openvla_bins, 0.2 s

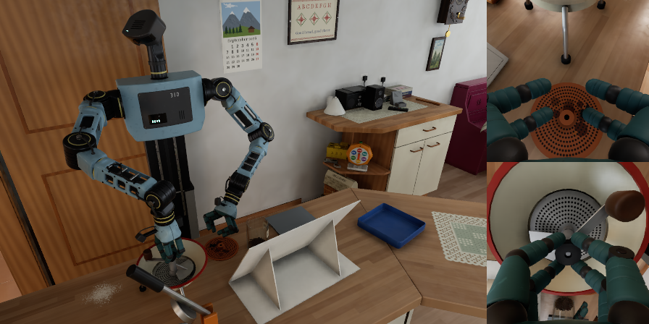R -225 290 1017, 4 89 45, -63 -33 71, 6, tips 19 -10 130, 19 12 130, -19 11 130, -19 -11 130. L -105 273 1207, -41 88 -24, -81 -23 53, 32, tips 19 25 109, 19 -24 109, -19 -24 109, -19 25 109. Base. Camera 1765, -4 -89 -45

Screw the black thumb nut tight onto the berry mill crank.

128 129 127 131 202 166 0 128 128 128 128 128 128 128 127 128 128 128 128 128 128 128 128 128 128 73 128 128 128 128 128 128 128 128 128 128 128 128 128 128 128
